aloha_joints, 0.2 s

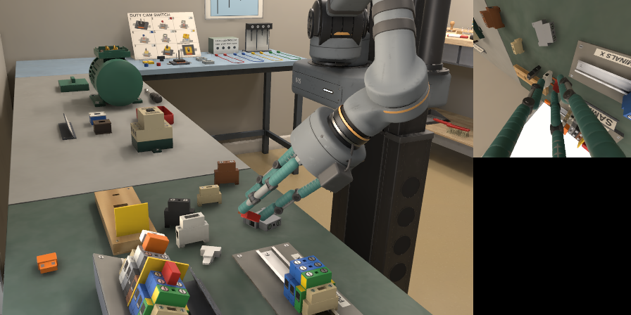R joints -50 -17 55 97 -64 71 28, 443 334 92, 44 -52 -73, -63 40 -67, 33. Torso joints 763. Base. Camera 756 975 437, -37 -86 -35, -92 40 1
[-0.880, -0.297, 0.960, 1.685, -1.117, 1.240, 0.495, 0.26, 0.763, 0.000, 0.000, 0.000]

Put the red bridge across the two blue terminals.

[-0.873, -0.341, 0.917, 1.722, -1.125, 1.188, 0.766, 0.16, 0.763, 0.000, 0.000, 0.000]
